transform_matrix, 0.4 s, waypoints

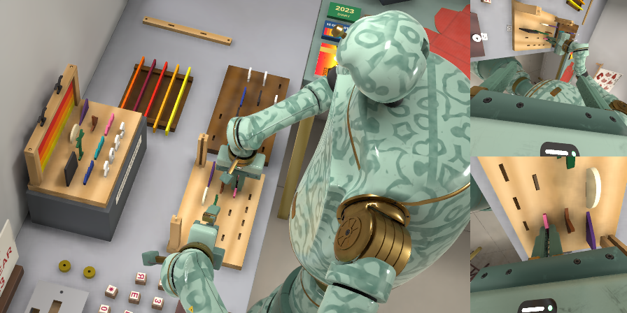R 274 -197 17, 0 0 -100, 100 -9 0, 4. L 313 140 298, -9 -77 -64, -7 -63 77, 110. Base. Camera 269 944 1628, 1 -61 -80, -99 -13 9
right matrix: 0.093 0.996 0.001 0.274 0.996 -0.093 0.003 -0.197 0.003 0.000 -1.000 0.017; gripper: 0.004
left matrix: 0.993 -0.073 -0.089 0.313 -0.115 -0.633 -0.765 0.140 0.000 0.770 -0.638 0.298; gripper: 0.110
base: 0.000 0.000 0.000

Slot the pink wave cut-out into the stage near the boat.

right matrix: 0.093 0.996 0.002 0.274 0.996 -0.093 0.003 -0.197 0.003 0.001 -1.000 0.016; gripper: 0.022
left matrix: 0.993 -0.073 -0.089 0.314 -0.115 -0.634 -0.765 0.140 -0.001 0.770 -0.638 0.298
